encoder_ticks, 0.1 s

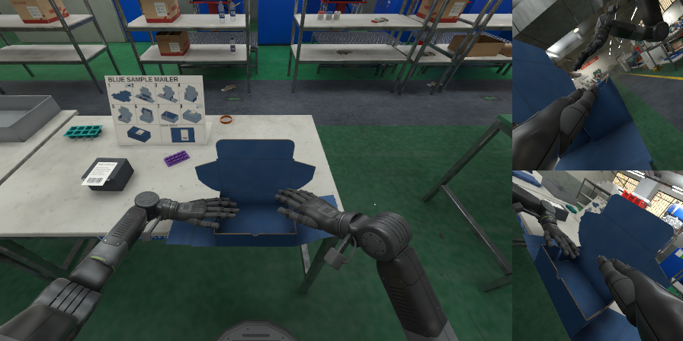R joints -2 22 -10 133 38 -74 -3, 354 -115 926, 13 25 -96, 80 54 25, 29, tips 55 104 75, 27 143 97, 4 153 102, -17 145 97, -40 123 85. L joints 26 27 -27 61 111 -81 -95, 422 132 807, -7 -61 -79, -5 79 -61, 28, tips 55 -103 74, 27 -144 97, 4 -150 106, -17 -144 97, -40 -124 84. Torso joints 353. Base. Head 0 46. Camera 71 -1 1446, 69 0 -72, 0 -100 0
2029,2298,1933,3567,2481,1209,2013,29,55,104,75,27,143,97,4,153,102,-17,145,97,-40,123,85,2345,2353,1741,2743,3313,1129,971,28,55,-103,74,27,-144,97,4,-150,106,-17,-144,97,-40,-124,84,353,0,0,2048,2047,2571

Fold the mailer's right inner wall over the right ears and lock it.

2119,2241,1870,3504,2397,1189,2030,29,55,104,75,26,143,97,4,153,102,-18,145,97,-40,123,85,2342,2349,1734,2727,3300,1134,962,34,61,-97,80,27,-143,97,4,-153,102,-17,-144,97,-41,-120,89,353,0,0,2048,2047,2571
